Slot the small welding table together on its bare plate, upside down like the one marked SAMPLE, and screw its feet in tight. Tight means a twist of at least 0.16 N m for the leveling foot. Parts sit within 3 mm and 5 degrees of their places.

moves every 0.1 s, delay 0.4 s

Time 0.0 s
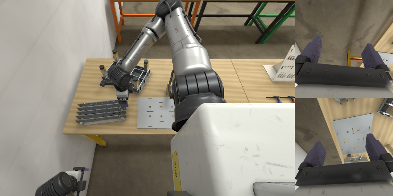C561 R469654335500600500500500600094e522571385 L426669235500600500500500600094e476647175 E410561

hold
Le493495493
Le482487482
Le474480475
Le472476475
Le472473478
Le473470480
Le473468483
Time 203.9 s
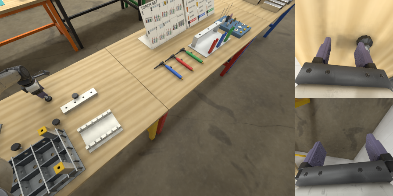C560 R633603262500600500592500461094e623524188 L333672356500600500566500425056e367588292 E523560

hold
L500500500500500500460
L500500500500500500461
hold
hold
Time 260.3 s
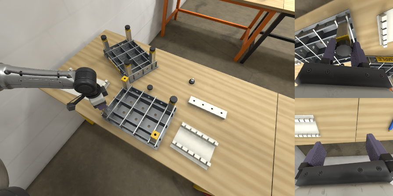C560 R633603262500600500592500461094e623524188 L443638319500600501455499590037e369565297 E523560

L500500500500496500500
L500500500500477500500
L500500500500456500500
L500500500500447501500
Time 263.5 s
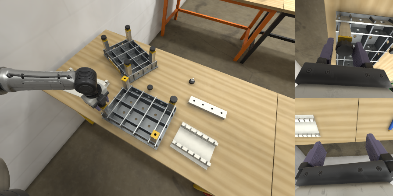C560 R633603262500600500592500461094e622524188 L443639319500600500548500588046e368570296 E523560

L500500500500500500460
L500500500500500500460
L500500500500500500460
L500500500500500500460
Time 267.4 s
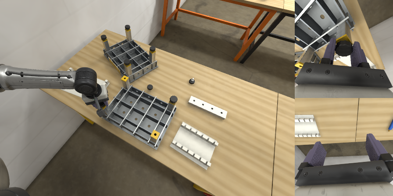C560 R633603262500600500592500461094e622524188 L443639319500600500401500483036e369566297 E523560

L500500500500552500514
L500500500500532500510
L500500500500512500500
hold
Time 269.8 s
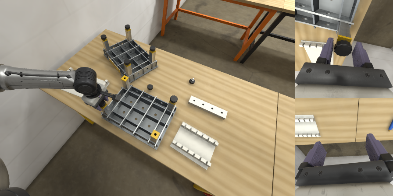C560 R633602262500600500592500461094e622523188 L443638319500600500467500406046e369567296 E523560

L500500500500445500500e501501500
L500500500500445500500
L500499500500445500500
L500500500500445500500
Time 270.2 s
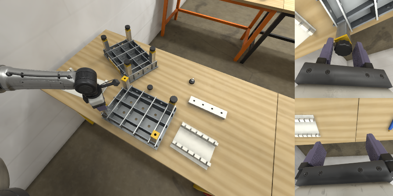C560 R633603262500600500592500461094e622524188 L443639319500600500547500412046e369568296 E523560

L500500500501445500500e499499499
L500500500501445500500
L500500500500445500500
L500501500500445500500
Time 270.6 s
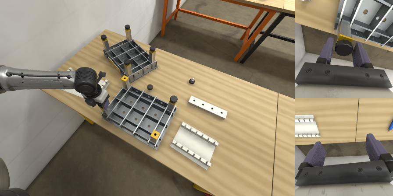C560 R633602262500600500592500461094e622524188 L443639319499600500597500474046e369568296 E523560

L500500500500445500500e500501501
L500500500500445500500
L500499500501449500500
L500500500500467500500
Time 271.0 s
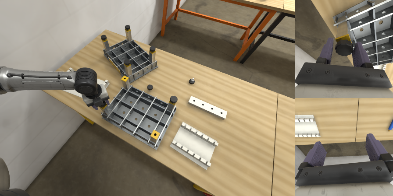C560 R633603262500600500592500461094e623524188 L443639319499600500585501553046e369569296 E523560

L500500500500488500500
hold
L500500500500501500460
L500500500500500500460
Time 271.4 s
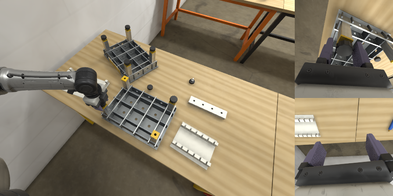C560 R633603262500600500592500461094e622524188 L443639319499600500529500596046e368570296 E523560

L500500500500500500460
L500500500500500500460
hold
hold
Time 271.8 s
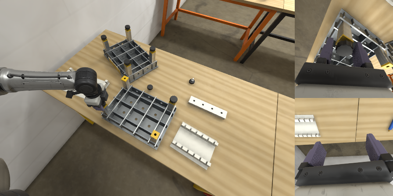C560 R633603262500600500592500461094e622524188 L443639319499600500510500599046e368570296 E523560

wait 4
L500500500500523500500e500496501
L500500500500546500500
L500500500500555500500
L500500500500555500500e500498501
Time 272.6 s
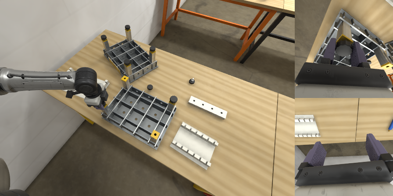C560 R633603262500600500592500461094e622524188 L443639319499600500510500600036e368570296 E523560

L500500499499555500500
L501500499499555500500
L500500499499555500500
Re499500500 L500500499499556500500e501496501
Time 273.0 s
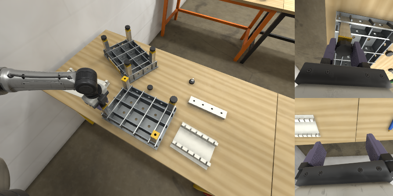C560 R633603262500600500592500461094e623524188 L443639319499600500560500580036e369570296 E523560

L500500500499555500500
L500500500499555500500
L500500499499555500500
L500500499499556500500e501497500
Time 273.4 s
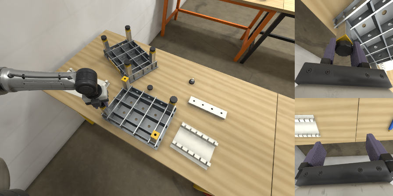C560 R633603262500600500592500461094e623524188 L443640319499600500599501511036e369570296 E523560

L501500499499556500500
L501500499499555500500
L500500499499555499500e500498499
L500500499498555499500
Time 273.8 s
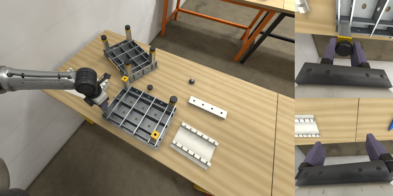C560 R633603262500600500592500461094e622523188 L443639319499600500576501435036e369569296 E523560

L500500499499555500500
L500500499499555500500e502498501
L500500499499555500500
L500500499499555501500
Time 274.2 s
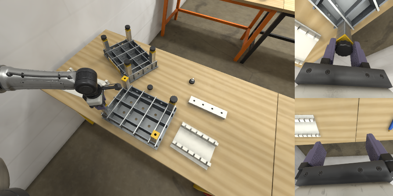C560 R633602262500600500592500461094e622523188 L443639319499600501504501400036e369567296 E523560

L500500499499555501500e503497502
L499500500499556500500
L499500500499555500500
L500500499500555500500
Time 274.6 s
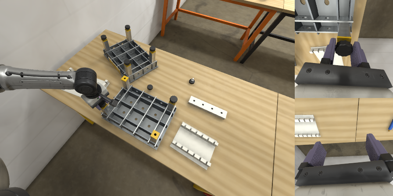C560 R633603262500600500592500461094e622523188 L443639319500600500429500429036e369567297 E523560

L500500499500555501500e503496502
L500500500499555501500
L500501500499555500500
L500500499500552500514
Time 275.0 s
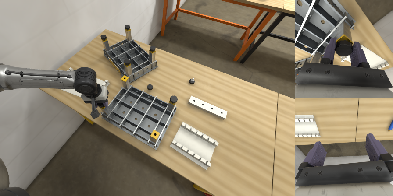C560 R633602262500600500592500461094e622523188 L443639319500600500400500504036e369566297 E523560

L500500499500533500510
hold
L500500500499502500500
hold
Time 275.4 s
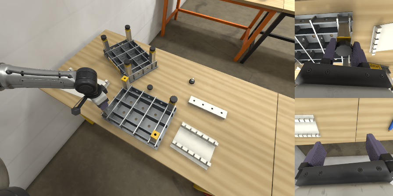C560 R633603262500600500592500461094e622523188 L443639319500600500434500575036e370565297 E523560

hold
L500500500500496500500e502498501
L500500500500477500500e502497501
L500500500501456500500
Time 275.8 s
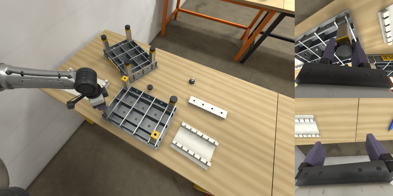C560 R633603262500600500592500461094e622523188 L443639319500600500459500591043e370565297 E523560

L500500500501447500500
L500500500500445500500
L500500500500445500500e500501500
L499500500500445500500
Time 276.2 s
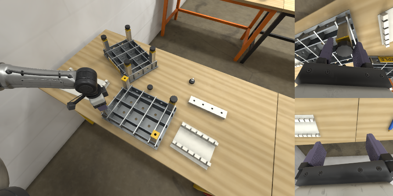C560 R633603262500600500592500461094e622523188 L443639319500600500447500585046e370564297 E523560

L500500500500445500500
L500501500500445500500e500501500
L500500500501445500500
L500500500500445500500
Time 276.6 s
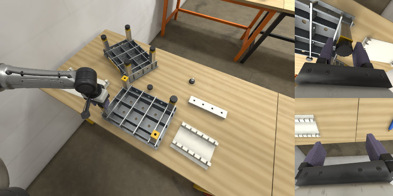C560 R633602262500600500592500461094e622523188 L443639319500600500402500520046e370566297 E523560

L500500500500444500500e500500500
L500500500500445500500
L501499500500445500500
L500500500500445500500
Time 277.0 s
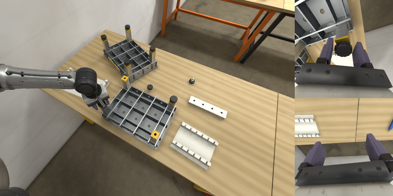C560 R633603262500600500592500461094e622523188 L443639319500600500418500442046e369566297 E523560

L500500500500445500500e500499500
L500500500500445500500
L500500500500445500500
L500501500500445500500
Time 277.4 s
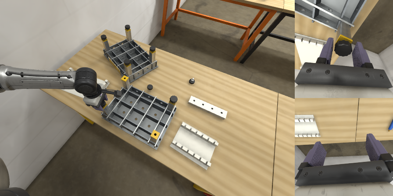C560 R633603262500600500592500461094e622523188 L443639319500600500487500401046e369567297 E523560

L500500500500445500500
Re499500500 L500500500500445500500e500499500
L500500500500445500500
L500500500500445500500
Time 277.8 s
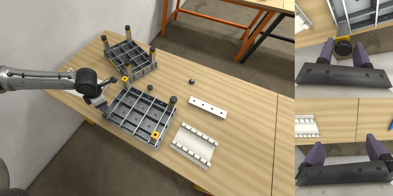C560 R633603262500600500592500461094e622524188 L443640319500600500564500423046e369568296 E523560

L500500500500445501500
L500500500500445500500e499501500
Re502503499 L500500500501445500500
L500500500501444500500
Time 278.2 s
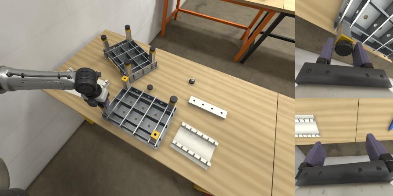C560 R633603262500600500592500461094e622523188 L443639319500600500600500494046e369568296 E523560

L500500500500445500500
L500500500500449500500e499499501
L500500500500468500500
L500499500500488500500
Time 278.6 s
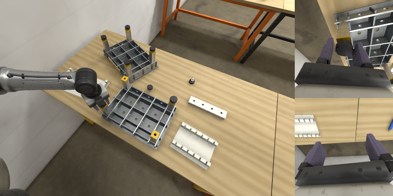C560 R633603262500600500592500461094e622524188 L443639319500600500572500569046e369569296 E523560

hold
L500500500500500500460
L500500500500501500460
L500500500500501500460
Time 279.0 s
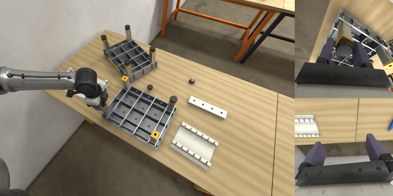C560 R633603262500600500592500461094e623524188 L443639319500600500512500599046e369569296 E523560

L500500500500500500460
L500501500500500500462
hold
hold
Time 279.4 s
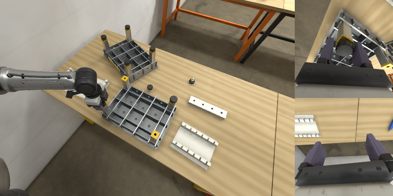C560 R633603262500600500592500461094e623524188 L443639319500600500510500599040e369570296 E523560

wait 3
L500501499500522500500
L500501499500545500500
L500501500500554500500
L500501500500554500500e500497501
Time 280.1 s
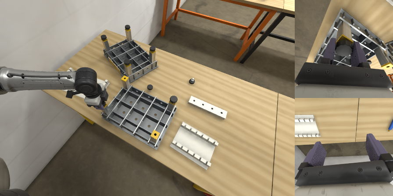C560 R633603262500600500592500461094e623524188 L443639319500600500510500599037e369570296 E523560

L500501500500554500500
L500501499499555500500
Re499500500 L500501499499555500500e501498501
L500501499499554500500
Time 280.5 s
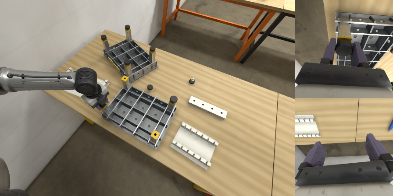C560 R633603262500600500592500461094e623524188 L443639319499600500567500575037e369570296 E523560

L500501499499554500500
L500501499499554500500
L500501499499555500500e502496500
L500501499499555500500
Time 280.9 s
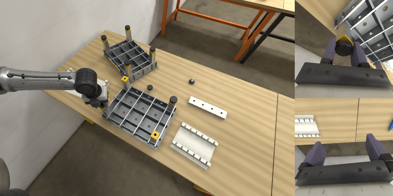C560 R633603262500600500592500461094e623524188 L443639319499600500600501503037e369569296 E523560

L500501499499555500500
L500501499499554500500
L500501499499554500500e500497500
L500501499499554500500
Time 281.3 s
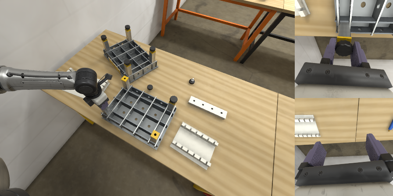C560 R633603262500600500592500461094e622524188 L443639319499600500571501430037e369568296 E523560

L500501499499555500500
L500501499499554500500
L500501499499554501500e501497501
L500501499499555501500
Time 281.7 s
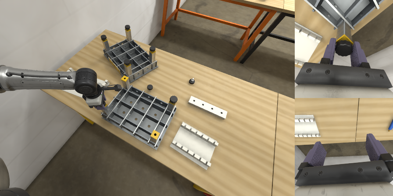C560 R633603262500600500592500461094e622524188 L443639319500600501498501400037e369567296 E523560

L500501499499555501500
L499501499499554501500e501497501
L499501499499554501500
L499501499499554501500
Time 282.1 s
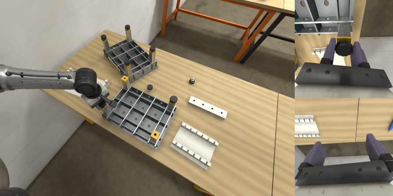C560 R633602262500600500592500461094e622523188 L443639319500600501426501433037e369566296 E523560

L499501499499554501500e503497502
L499501499500551501500
L500501499500533501500
L500500499500513500500
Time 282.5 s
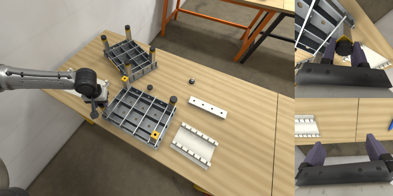C560 R633603262500600500592500461094e622524188 L443639319500600500400500507037e369566297 E523560

hold
hold
L501500500500498500500
L501500500500496500520
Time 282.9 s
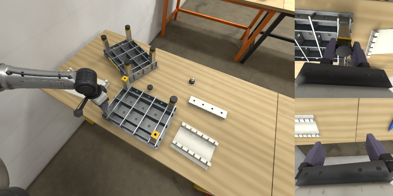C560 R633603262500600500592500461094e622524188 L443640319499600500420500560037e370565297 E523560

L501500500500496500500
hold
hold
hold
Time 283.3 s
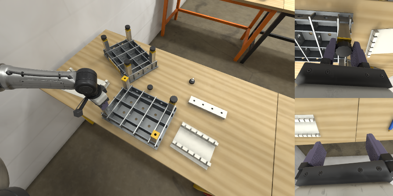C560 R633603262500600500592500461094e622524188 L443640319499600500419499559036e370565297 E523560

hold
hold
hold
L502486502500498500500
